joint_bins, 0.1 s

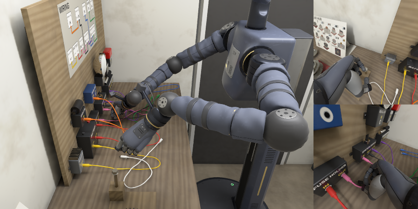R joints 56 12 -81 64 14 -84 143, 668 -110 33, 44 14 -88, 30 -95 0, 0, tips 17 39 106, 20 51 108, 7 44 68, -10 42 60, -21 40 54. L joints 92 81 -101 121 54 -56 110, 521 339 231, 26 -47 -85, -69 -70 17, 10, tips 17 -29 106, 17 -65 108, 7 -43 74, -10 -40 66, -21 -39 59. Torso joints 754. Base. Camera 417 1005 781, 1 -86 -51, -100 -2 1

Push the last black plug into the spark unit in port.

127 127 128 125 127 130 129 5 128 123 129 128 134 128 128 127 130 128 127 129 128 127 131 128 128 128 128 128 128 128 28 128 128 128 128 128 128 128 128 128 128 128 128 128 128 128 128 128 128 128
